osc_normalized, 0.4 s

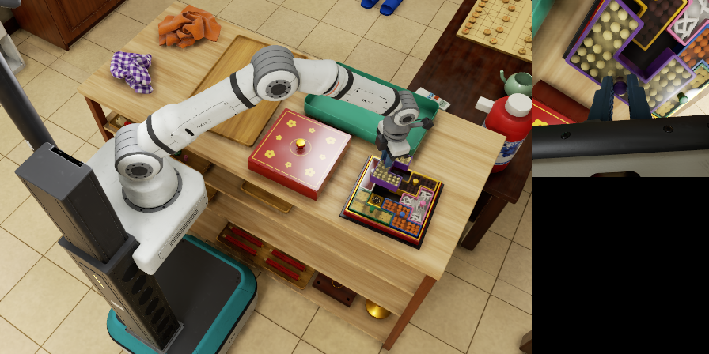R 497 -509 123, 0 0 -100, -68 -73 0, 15. Base. Camera -400 -681 1314, 46 31 -83, 53 -85 -2

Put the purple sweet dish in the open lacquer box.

[-0.014, -0.059, -0.194, -0.004, -0.007, 0.039, 1.00, 0.000, 0.000, 0.000]
